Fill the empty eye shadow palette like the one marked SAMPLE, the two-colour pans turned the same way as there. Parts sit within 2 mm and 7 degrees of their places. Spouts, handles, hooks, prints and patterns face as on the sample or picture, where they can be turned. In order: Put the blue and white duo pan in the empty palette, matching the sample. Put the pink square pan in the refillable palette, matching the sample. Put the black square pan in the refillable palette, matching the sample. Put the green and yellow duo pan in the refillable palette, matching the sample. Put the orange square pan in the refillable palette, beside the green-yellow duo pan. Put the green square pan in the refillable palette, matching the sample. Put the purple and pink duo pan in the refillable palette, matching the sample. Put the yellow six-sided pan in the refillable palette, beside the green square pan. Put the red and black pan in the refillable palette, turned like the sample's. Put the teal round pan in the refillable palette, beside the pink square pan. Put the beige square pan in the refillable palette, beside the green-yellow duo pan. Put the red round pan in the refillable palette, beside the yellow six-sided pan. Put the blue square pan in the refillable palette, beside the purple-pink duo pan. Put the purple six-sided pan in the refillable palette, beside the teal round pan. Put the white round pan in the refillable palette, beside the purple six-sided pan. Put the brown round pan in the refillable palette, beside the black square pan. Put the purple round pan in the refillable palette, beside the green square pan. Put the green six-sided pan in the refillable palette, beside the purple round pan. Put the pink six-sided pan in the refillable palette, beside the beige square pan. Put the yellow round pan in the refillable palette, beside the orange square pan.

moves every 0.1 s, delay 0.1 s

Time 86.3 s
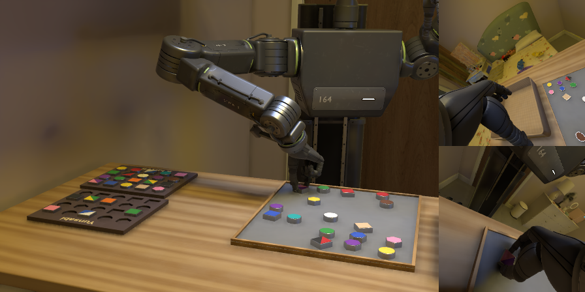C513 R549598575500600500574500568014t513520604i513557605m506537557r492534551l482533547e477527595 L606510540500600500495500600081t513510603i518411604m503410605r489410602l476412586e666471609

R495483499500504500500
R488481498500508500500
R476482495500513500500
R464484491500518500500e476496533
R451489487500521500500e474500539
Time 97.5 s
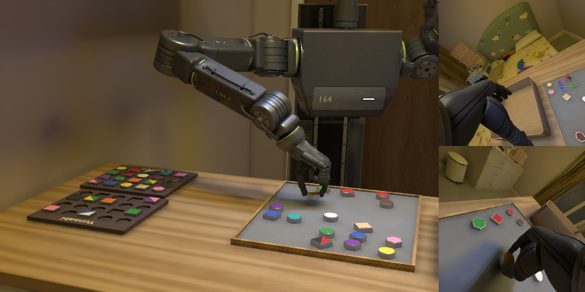C513 R551593553500600500599500485013t512521605i513557606m506537556r492534550l482534545e474523599 L606510540500600500495500600081t513510603i518411604m503410605r489410602l476412586e666471609

R455487487500521500500e479495530
R443492483500523500500
R435496481500524500500
R430498479500524501500
R429499479500524501500
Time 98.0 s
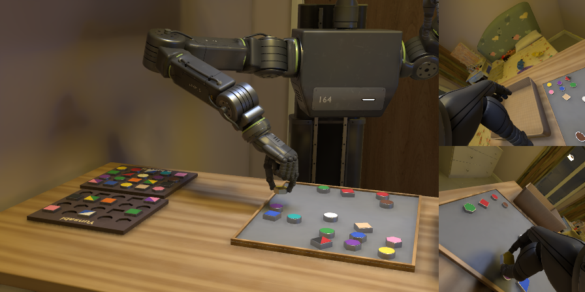C513 R528590546501600500589499455013t512521605i513557606m506537556r492534550l482534545e465524612 L606510540500600500495500600081t513510603i518411604m503410605r489410602l476412586e666471609

R428499479500524501500e489504524
R429500479500524501500
R429499479500524501500
R429499478500524501500
R428499478500524501500
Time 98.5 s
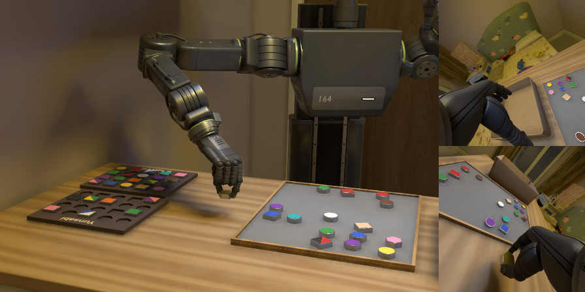C513 R499590537501600500570500428013t512521605i513557606m506537556r492534550l482534545e461526621 L606510540500600500495500600081t513510603i518411604m503410605r489410602l476412586e666471609

R428499478500524501500
R428500478500524501500
R430499478499524501500
R433499479499525501500e505499487
R439501481499524501500e507496485
